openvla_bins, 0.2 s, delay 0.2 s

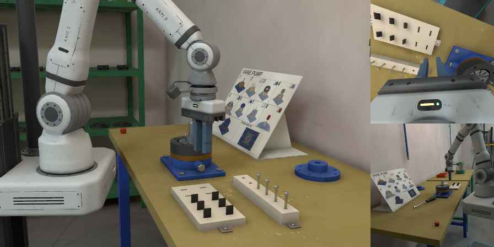R 42 59 970, 0 98 21, -64 -16 75, 20. Base. Camera 368, 0 -98 -20

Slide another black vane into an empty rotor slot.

135 144 103 127 155 134 46 128 128 128
